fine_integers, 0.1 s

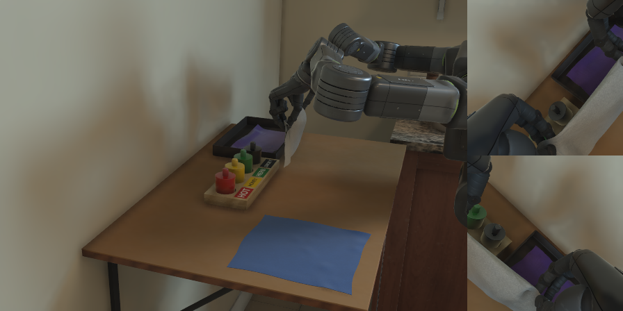R 478 -54 1063, 0 0 -100, 98 20 0, 0, tips 17 46 121, 24 60 125, 6 59 125, -10 43 56, -22 42 51. L 468 124 1063, 0 0 -100, -98 20 0, 0, tips 16 -40 123, 23 -54 125, 6 -53 124, -10 -43 56, -22 -41 51. Base. Camera 23 1507 1531, 37 -86 -36, -92 -40 1
47836,-5394,106261,19857,24333,-12,0,1734,4565,12113,2407,6046,12518,584,5895,12472,-1010,4330,5589,-2191,4189,5102,46823,12392,106341,19843,-24346,77,0,1558,-4041,12271,2267,-5388,12466,565,-5277,12421,-990,-4264,5576,-2176,-4147,5071,0,0,0

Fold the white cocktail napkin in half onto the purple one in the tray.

47825,-5389,106265,19858,24330,-16,0,1730,5689,11606,2237,5045,12144,545,4999,12039,-983,4366,5537,-2121,4108,5180,46817,12412,106346,19840,-24343,61,0,1762,-5646,11614,2109,-4512,12092,548,-4477,12001,-1002,-4286,5552,-2077,-4139,5146,-9,9,-1
